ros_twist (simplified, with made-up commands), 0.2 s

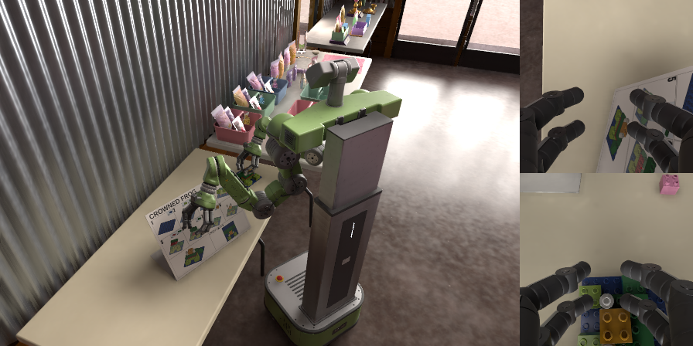R 455 160 91, -18 60 -78, 96 29 0, 28, tips 18 -22 147, 18 22 147, -18 21 146, -18 -21 146. L 77 606 226, -27 58 -77, 90 44 1, 43, tips 18 29 146, 18 -30 147, -18 -30 147, -18 30 146. Base. Camera -924 959 1279, 67 -43 -60, -54 -84 1

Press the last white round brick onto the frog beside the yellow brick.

right_twist: {linear: {x: 0.008, y: -0.028, z: 0.084}, angular: {x: 0.00, y: 0.00, z: 0.00}}
right_gripper: {position: 0.041}
right_thumb: {thumb_x: 0.000, thumb_y: -0.038, thumb_z: -0.001}
right_index: {index_x: 0.000, index_y: 0.041, index_z: 0.000}
right_middle: {middle_x: 0.000, middle_y: 0.046, middle_z: 0.005}
right_ring: {ring_x: 0.000, ring_y: -0.044, ring_z: 0.001}
left_twist: {linear: {x: 0.000, y: 0.000, z: 0.000}, angular: {x: 0.00, y: 0.00, z: 0.00}}
left_gripper: {position: 0.043}
left_thumb: {thumb_x: 0.000, thumb_y: 0.000, thumb_z: 0.000}
left_index: {index_x: 0.000, index_y: 0.000, index_z: 0.000}
left_middle: {middle_x: 0.000, middle_y: 0.000, middle_z: 0.000}
left_ring: {ring_x: 0.000, ring_y: 0.000, ring_z: 0.000}
cmd_vel: {linear: {x: 0.000, y: 0.000}, angular: {z: 0.00}}
